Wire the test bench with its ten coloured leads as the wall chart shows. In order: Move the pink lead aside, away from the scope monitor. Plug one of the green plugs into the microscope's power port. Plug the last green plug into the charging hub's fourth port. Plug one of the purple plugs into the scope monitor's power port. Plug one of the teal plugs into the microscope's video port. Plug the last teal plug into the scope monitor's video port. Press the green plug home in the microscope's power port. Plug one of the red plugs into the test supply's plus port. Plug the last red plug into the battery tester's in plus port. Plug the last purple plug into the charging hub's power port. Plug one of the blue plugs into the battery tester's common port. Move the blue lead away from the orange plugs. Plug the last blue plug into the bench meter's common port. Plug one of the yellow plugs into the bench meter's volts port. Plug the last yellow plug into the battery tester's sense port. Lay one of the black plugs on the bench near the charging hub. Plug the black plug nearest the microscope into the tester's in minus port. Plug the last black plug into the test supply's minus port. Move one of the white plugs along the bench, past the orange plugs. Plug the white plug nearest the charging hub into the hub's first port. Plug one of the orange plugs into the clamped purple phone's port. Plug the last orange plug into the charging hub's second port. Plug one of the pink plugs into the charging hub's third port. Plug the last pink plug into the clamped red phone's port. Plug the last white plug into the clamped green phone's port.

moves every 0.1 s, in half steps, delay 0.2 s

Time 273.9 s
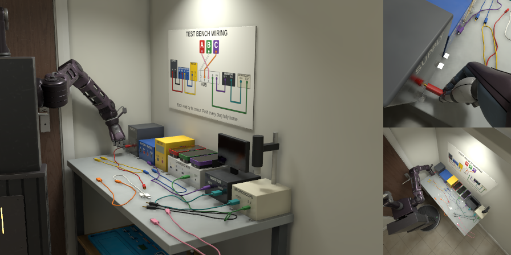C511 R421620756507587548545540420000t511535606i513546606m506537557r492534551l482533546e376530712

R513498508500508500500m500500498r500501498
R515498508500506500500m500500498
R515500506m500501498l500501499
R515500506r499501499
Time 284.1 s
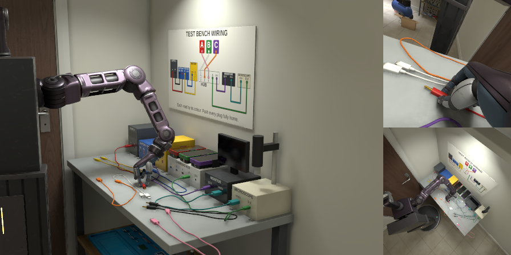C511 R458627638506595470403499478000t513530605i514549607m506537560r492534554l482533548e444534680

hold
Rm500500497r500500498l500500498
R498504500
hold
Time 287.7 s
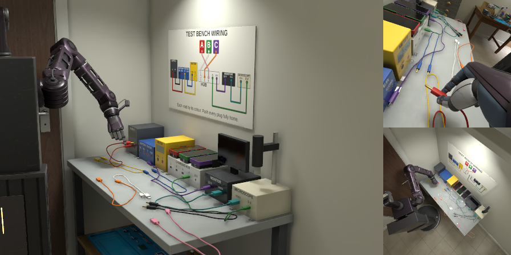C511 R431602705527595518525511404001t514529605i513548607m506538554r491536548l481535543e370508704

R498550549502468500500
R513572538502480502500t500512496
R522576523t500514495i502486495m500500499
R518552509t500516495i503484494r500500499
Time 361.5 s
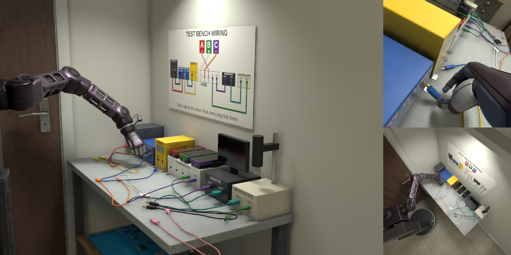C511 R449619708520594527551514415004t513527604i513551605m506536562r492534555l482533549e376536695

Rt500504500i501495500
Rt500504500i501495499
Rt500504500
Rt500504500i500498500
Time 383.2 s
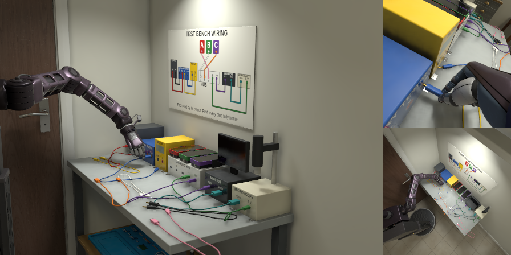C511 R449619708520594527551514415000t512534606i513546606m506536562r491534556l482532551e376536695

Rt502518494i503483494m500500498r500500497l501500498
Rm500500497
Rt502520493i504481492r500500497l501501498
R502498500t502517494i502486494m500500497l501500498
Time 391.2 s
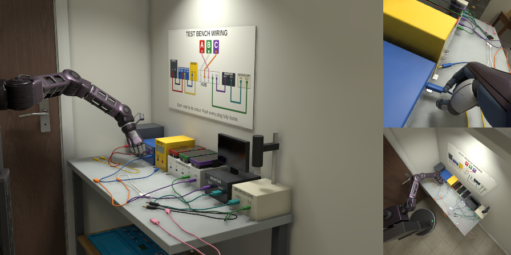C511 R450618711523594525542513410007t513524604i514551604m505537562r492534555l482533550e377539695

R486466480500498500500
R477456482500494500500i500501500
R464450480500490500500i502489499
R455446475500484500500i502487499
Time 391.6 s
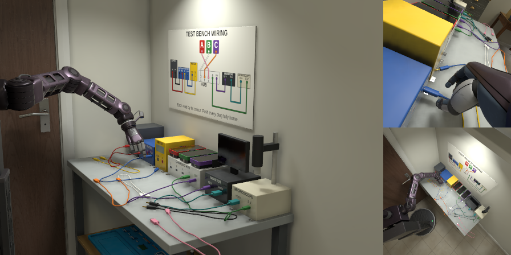C511 R450616709523594524541513410015t513524604i511566606m505537562r492534556l482533550e375535695

R453442471500482500500
R457448471498484500500
R470468481498490500500
R488488492
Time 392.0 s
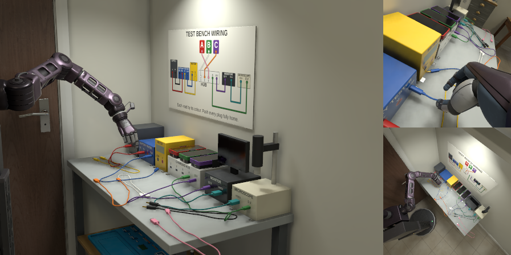C511 R441604704520594527551514415010t513524604i513556605m505537562r492534556l482533550e367521694

hold
hold
hold
Rt500499500i500501500
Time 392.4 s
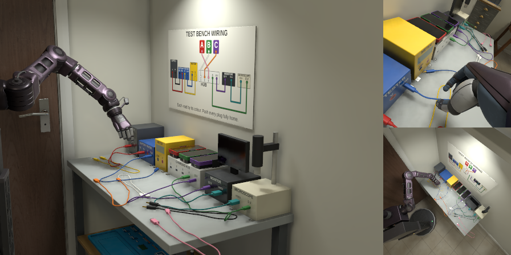C511 R437600702519594527555513417009t513524604i513555605m505537562r492534556l482533550e363515693

Rt500492502i499510502
Rt500480502i499522501
Rt500471500i500529499
Rt500474497i501523497
hold
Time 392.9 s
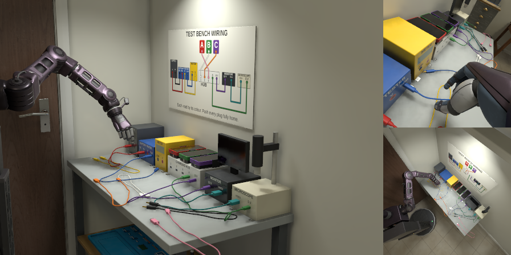C511 R437600702519594527555513417023t513516606i512566607m505537562r492534556l482533550e363516693

hold
Rt500497499
hold
hold
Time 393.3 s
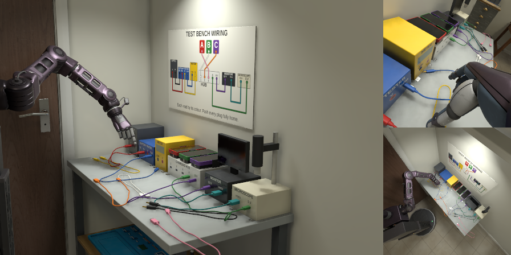C511 R437600702519594527555513417059t513491604i513588604m505537562r492534556l482533550e363516693

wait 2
R488500467496504503500t500504501i500497501
R477502437491510508500t500509499i499491498
R469502414488514510500t500514495i499488494
R466502408488514510500t500514488i500488488
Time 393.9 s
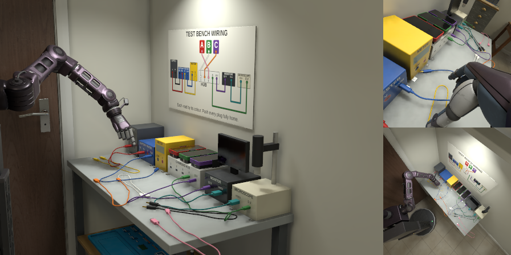C511 R436600698518595525553512416057t513492604i513586605m505537562r492534556l482533550e363515692

R466504406488514510500t500511488i501490488e501488494
R468504406486516513500t501511492i501490493
R468504404486516513500t501510497i501490498
R468504404486514513500t501510499i501488500
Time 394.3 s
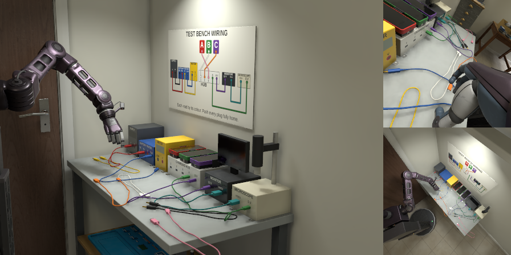C511 R430601681513598516545509411033t513508594i513570594m505537562r492534556l482533550e363511691

R468508406486514513500t501510500i501489500
R469518410488514514500i501494500
R473542425490512512500i500496500
R481568448493508507500t500500499i500498499
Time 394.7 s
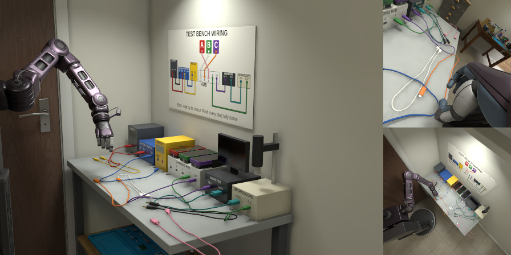C511 R424602661506600506534503406014t514520591i514556592m505537562r492534556l482533550e367509689

R489582471t499498499i501494498m500500499r500500499l500500499
R496576490498502500500t500499500i500499500m500499500r499500500l500501500
R498548498500502500500t500502499i500498499
Rt501509497i501494497m500500498r500500498l500500499
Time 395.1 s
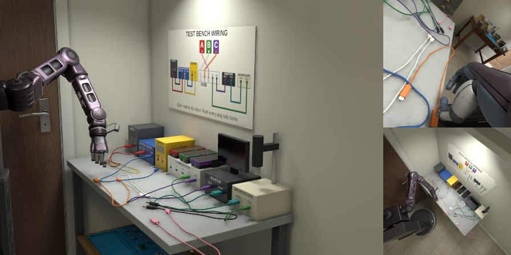C511 R420617650500600500528500404008t514523590i515551591m505537562r492534555l482533550e376517691

Rt500503500i500502500m500500501r501500500l500499500
hold
Ri499505502r500500501
R508510501500504500500
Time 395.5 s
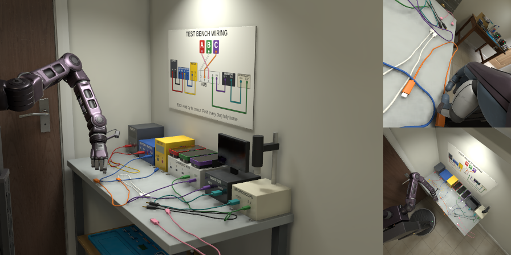C511 R420621650500600500528500404001t515528589i516548590m505536561r492534554l482533549e378523692

R523528506500512500500
R530540507498516500500
R521540505
R509534503500504500500
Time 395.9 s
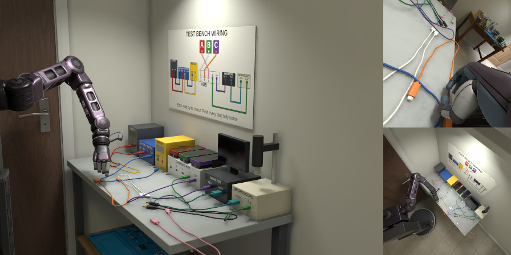C511 R423625650500600500522500403005t514526590i515553592m505536563r492534555l482532550e380526692

R500526500502502500500
R498516498
R498508498
Rt500505501i500496501
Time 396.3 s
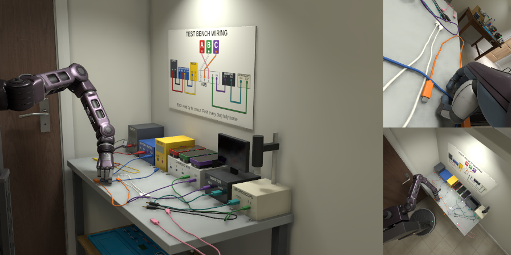C511 R425631651500600500519500402005t514527590i515552591m505536563r492534555l482532550e384533692

hold
hold
Rt500503500i500496501
hold
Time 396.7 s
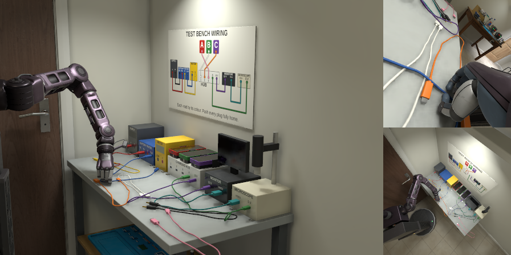C511 R425631651500600500519500402000t514530590i515550591m505536563r492534555l482532550e384533692

Rt500497500i500496501
hold
Ri500497501
R499506504t500498501i500497501
Ri500497501
Ri500497501
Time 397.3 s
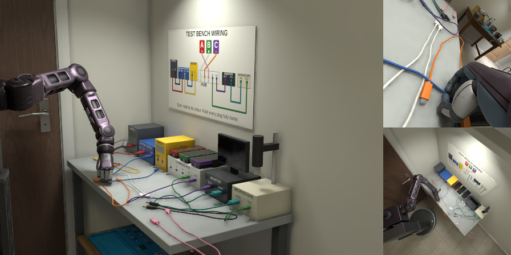C511 R425631650500600500519500402000t514530590i516546591m505536563r492534555l482532550e384534692

Rt500500501i500501501
Rt500504499i500499499m500500499
Rt501507498i501496498m500500497r500500498l501501498
Rt501508497i501493497
Rm500500497r500500497
Rt501507497m500500497l500500498
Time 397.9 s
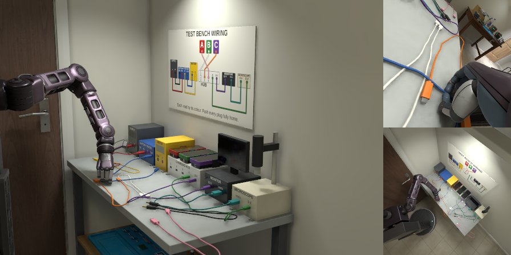C511 R425632651500600500519500402000t514531589i516544590m505536562r492534555l482532549e384534692

Rr500500498
Rm500500497r500500498l500500498
Rr500500498l500501498
Rm500500497r500500498
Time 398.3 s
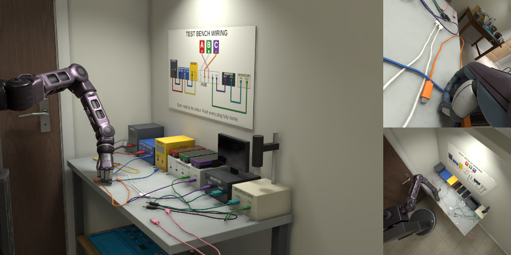C511 R425631651500600500519500402000t514531589i516544590m505536557r492534551l482533546e384533692

R498504502r500500498l500501498
R498494502m500500498r500501498
R498482502m500501498
R498468498t501508496r500501499l500501499
R497456496i501493496m500501499
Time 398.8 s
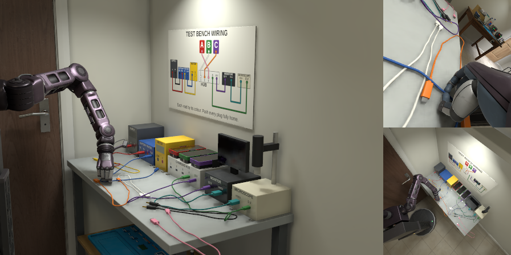C511 R425631651500600500519500402000t514531590i516544590m506536554r492534549l482534544e384533692

R498444498r499501499
R498438500
R490444516i498494497
R481458534
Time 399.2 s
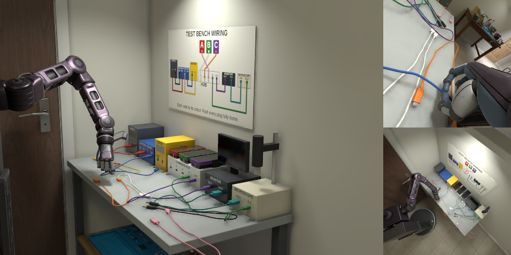C511 R425621651500600500519500402000t516531590i520543591m506538553r491535547l482535543e382525691

R472478549e444496516
R469492558t500509496e444508518
R466500563e450510515
R468500562e459506509
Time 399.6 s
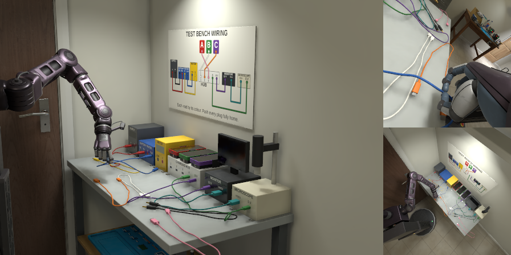C511 R421614659500600500519500402000t516531590i520542591m506538553r491536547l482535543e374519692

R468500562i497494496e461504507
R467502558
R472518549
R480538536t500509495i498493496
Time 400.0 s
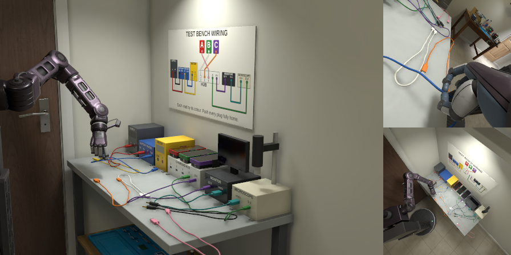C511 R414614672500600500519500402000t516531591i520543591m506538553r491536547l482535543e364520694

R489554520
R497558507
R500552498i501492495
R497540496
